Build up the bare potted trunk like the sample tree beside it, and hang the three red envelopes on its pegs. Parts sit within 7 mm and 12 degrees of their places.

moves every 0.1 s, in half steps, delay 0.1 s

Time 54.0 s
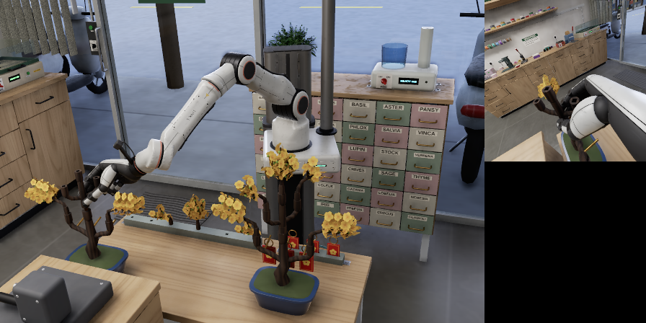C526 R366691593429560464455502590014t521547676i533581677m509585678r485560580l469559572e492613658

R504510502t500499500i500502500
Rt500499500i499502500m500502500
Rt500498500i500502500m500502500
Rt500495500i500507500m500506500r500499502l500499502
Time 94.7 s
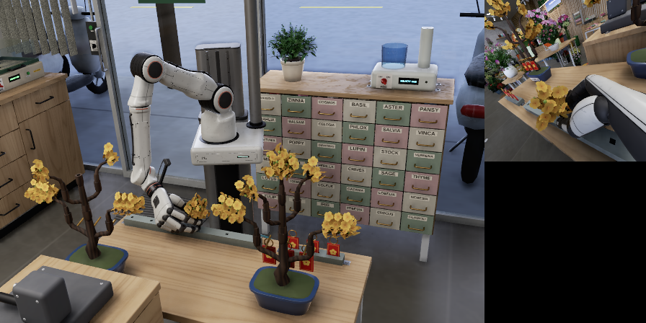C526 R445748640582556490487500401006t522550676i532575677m506579678r486557588l470557579e410617694

R500464500t504541482i497486494r499501496l500500497
R500466500
R500470500r500501496l500501497
R501482502t502535486i498489495m501482491r500501496l500501497
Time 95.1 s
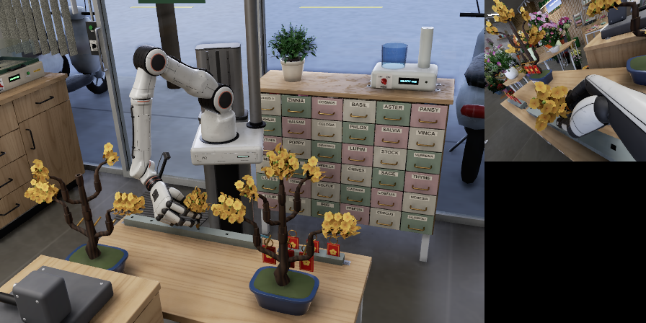C526 R445741640582557489487500401005t522550677i532575677m506579678r486558584l470557576e413611696

Rt501530489i499491497m501485493l500501497
R501498502r499502498l500501498
Ri499492497m500484492
R497496499500502500500
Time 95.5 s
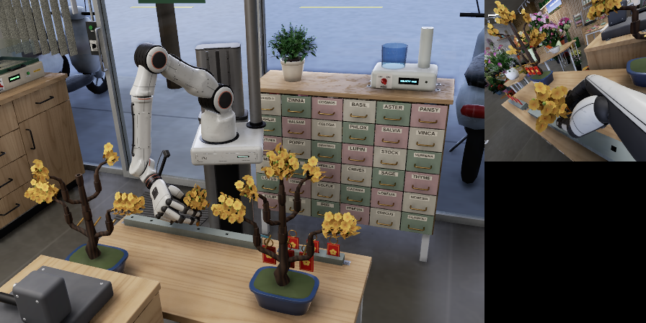C526 R445740640582557489487500401006t522550677i533575677m508580678r486559580l469559573e414609697

R482484495500506500500r500502499
R462470489502510499500
R442454482501516497500
R427442478501520497500t501532487m499482491
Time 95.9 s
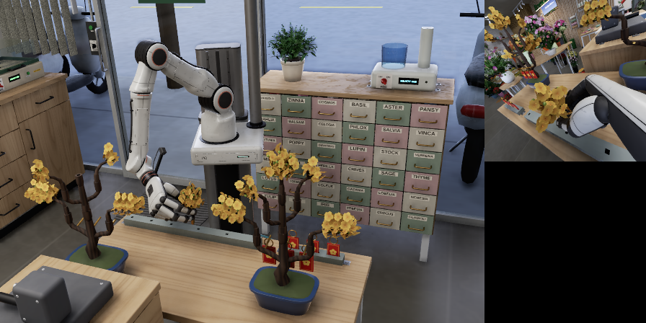C526 R439735637581556485481500402006t522550677i533575677m509580678r486561579l469559572e414607699

R421436476503520498500t501536485i498490496m499480490
R416434475503520498500t502539483i497488495m499479489
R417436477501516497500t502541482i497487495m498478489
R418436479501514497500m497477488
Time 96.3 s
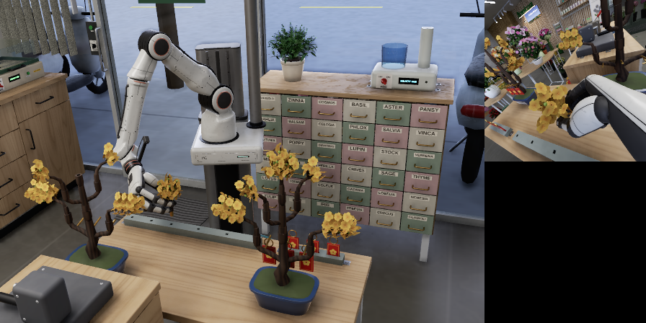C526 R421722631579555473467503406006t522551677i533575677m510581678r486561579l469559572e417600707

R421436479499514498500t502538484i498489496m498478489
R419436480500514500500t503539483i498489495
R418436483500512500500t503542481i497488494m504479489
R417436484498510501500t501537484i497490496m500480490
